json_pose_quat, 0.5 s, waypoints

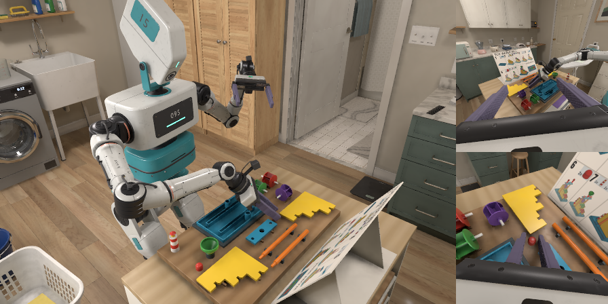R 570 20 49, 51 44 -74, 66 -75 0, 32. L 320 280 317, 64 -72 -28, -72 -68 14, 128. Camera 987 -792 832, -52 69 -51, 81 59 -3
{"right": {"position": [0.570, 0.020, 0.049], "rotation": [0.125, -0.873, -0.329, -0.338], "gripper": 0.032}, "left": {"position": [0.320, 0.280, 0.317], "rotation": [0.286, 0.750, -0.276, 0.529], "gripper": 0.128}}

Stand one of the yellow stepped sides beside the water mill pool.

{"right": {"position": [0.585, 0.033, 0.072], "rotation": [0.167, -0.834, -0.405, -0.335], "gripper": 0.072}}
